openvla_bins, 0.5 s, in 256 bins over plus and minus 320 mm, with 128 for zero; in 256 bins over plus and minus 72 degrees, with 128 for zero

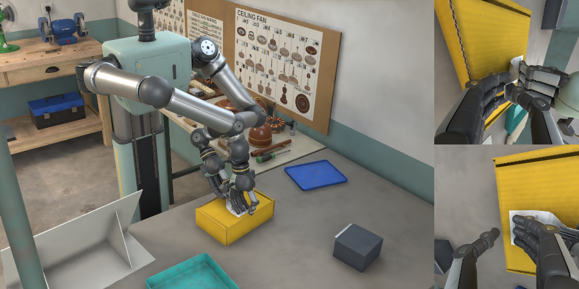R 104 228 1522, 14 93 34, -66 -16 74, 22, tips 0 -21 145, 23 19 146, 0 19 146, -23 19 146. L 37 180 1586, 43 88 -21, 39 -39 -83, 0, tips 0 7 145, 23 -2 144, 0 -8 148, -23 -2 144. Base. Camera 1834, 0 -87 -48

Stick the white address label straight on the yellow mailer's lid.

128 128 128 128 128 128 55 128 128 128 128 128 128 128 129 128 128 128 128 129 129 127 128 128 128 37 128 133 128 128 123 129 128 123 128 128 123 128 128 128 128
